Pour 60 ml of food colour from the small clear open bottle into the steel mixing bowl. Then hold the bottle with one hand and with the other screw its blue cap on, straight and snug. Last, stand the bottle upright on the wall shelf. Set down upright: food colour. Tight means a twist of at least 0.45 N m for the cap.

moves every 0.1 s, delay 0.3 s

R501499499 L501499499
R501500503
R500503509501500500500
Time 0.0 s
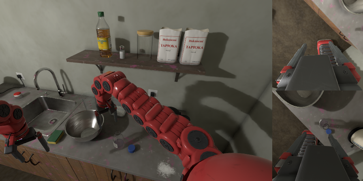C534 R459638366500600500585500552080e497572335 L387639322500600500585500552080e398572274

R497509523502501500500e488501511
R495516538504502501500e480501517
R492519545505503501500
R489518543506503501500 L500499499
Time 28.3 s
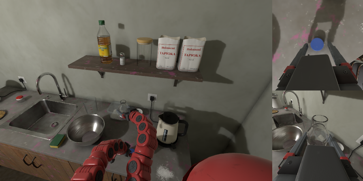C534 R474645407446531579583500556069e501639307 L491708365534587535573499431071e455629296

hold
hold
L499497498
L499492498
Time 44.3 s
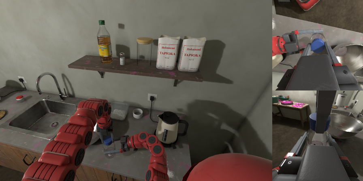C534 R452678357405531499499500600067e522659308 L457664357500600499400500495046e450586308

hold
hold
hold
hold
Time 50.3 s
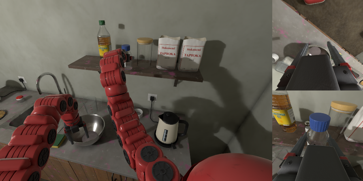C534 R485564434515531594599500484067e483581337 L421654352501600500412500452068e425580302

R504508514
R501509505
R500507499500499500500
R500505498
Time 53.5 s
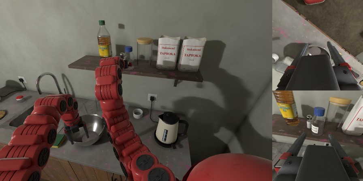C534 R483567419514531594599500485080e479588329 L421654352501600500412500452068e425580302

hold
hold
hold
hold
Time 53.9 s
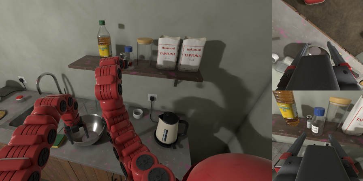C534 R483567419514531594599500485080e479588329 L421654352501600500412500452068e425580303

hold
hold
hold
hold
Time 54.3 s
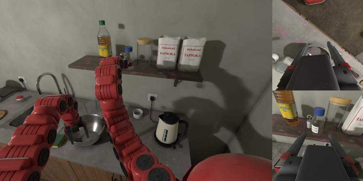C534 R483567419514531594599500485080e479588329 L421654352501600500412500452068e425580303

hold
hold
hold
hold
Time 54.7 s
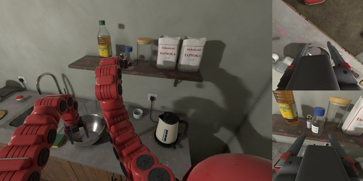C534 R483567419514531594599500485080e479588329 L421654352501600500412500452068e425580303

done
